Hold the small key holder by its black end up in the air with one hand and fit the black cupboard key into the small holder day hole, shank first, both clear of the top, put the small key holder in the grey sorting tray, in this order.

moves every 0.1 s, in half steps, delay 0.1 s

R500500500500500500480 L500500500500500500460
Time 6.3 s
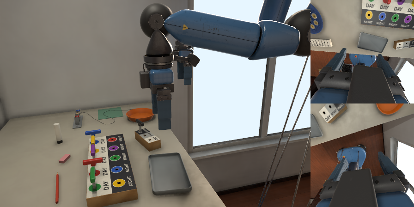C519 R525560488500600500486500599094e601527486 L499559387500600500486500599094e579510382

R496496500499496502500 L497496510502504501460
R487492502500488504500 L493490526501512503460
R477488506501476507500 L487480550502522505460
R464482508502464510500 L481472574504534509470
R454478510502456513500 L474466591505542512500
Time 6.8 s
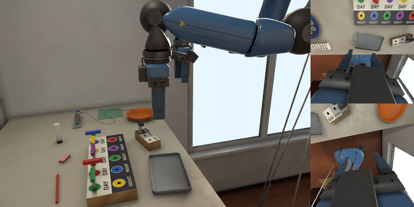C519 R520558489495600500469498595074e598526487 L496555398496600503503497600042e577508386

R451476510503450511500 L471462600507544513500
R451474510502448508500 L471460605507546513500
R449472511503448506500 L472462603507548513500
R447472510504448505500 L472462603507548513500
R448472508504446505500 L474460604507546513500
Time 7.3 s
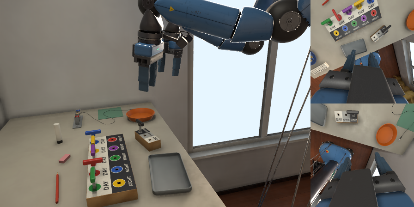C519 R507551492488599498431493572074e590524488 L489546423488599511542495590040e573503395

R450474509503446504500 L474460604507546513500
R451472510503448504500 L473460606507548513500
R451472510504448505500 L475462602507546513500
R451474510504446502500 L476462596507542513500
R452472509504446502500 L481468578506536510500
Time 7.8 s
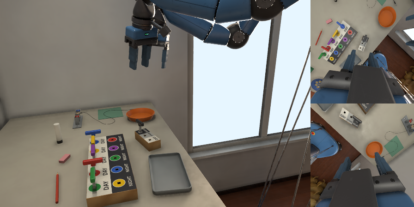C519 R493544494487599495405489528074e576518490 L482535452484596523578498563040e565491407

R452472509504448502500 L487478554503524506500
R452474509503448499500 L493488530503514504500
R452472509501446498500
R455472508501448498500
R458476507501452498500
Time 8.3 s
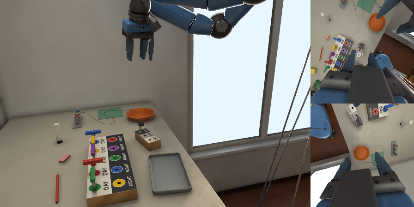C519 R480537497491599491403489477074e561507493 L479531463484595528587500549040e561481413

R467480507501462498500
R478486507499474497500
R489492503499486497500
hold
R500498500
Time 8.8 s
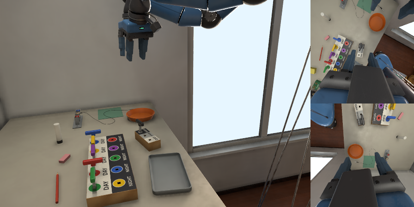C519 R473533498497599489413492452074e551498495 L479531463484595528587500549040e561481413

hold
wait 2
L500500500
R500504500e501508498 L500506500e500506500
R500514500e501518498 L500514500e500518500
R501526498e501528498 L500524500e500528500
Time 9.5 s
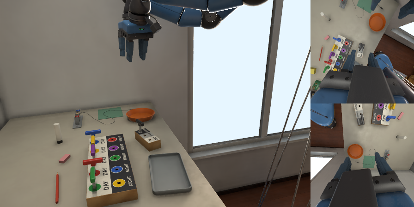C519 R473535498496599489412492452074e551499495 L479533463484595528587500549040e561483413

R500536500e501536498 L500534500e500536500
R500544500e503542499 L500544500e502542501
R500550500e503546499 L500552500e502544501
R500552500e503546499 L500552500e502544501
R500546500e503544499 L502546501e502544501
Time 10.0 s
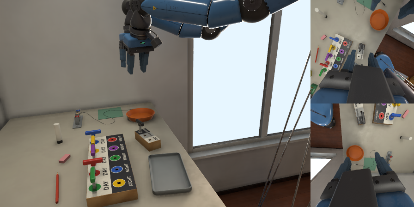C519 R473548498497599489412492452074e551511495 L479546463484595528587500549040e561494413

R502538501e500542500 L502540501e500542500
R503538499e500542500 L500540500e500542500
R501540498e501542498 L500540500e500544500
R500544500e501544498 L500544500e501544498
R500544500e502544501 L500544500e501544498
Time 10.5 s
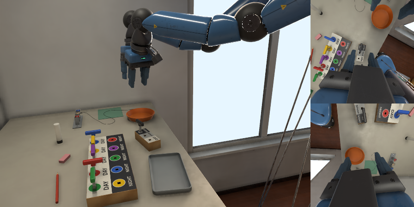C519 R473558498497599489412492452074e551521495 L479556463484595529587500549040e561504413

R500544500e502544501 L500542500e501544498
R500542500e500544500 L501540498e501544498
R500542500e500544500 L501542498e501544498
R502540501e500544500 L500542500e500544500
R502542501e503544499 L502544501e502544501
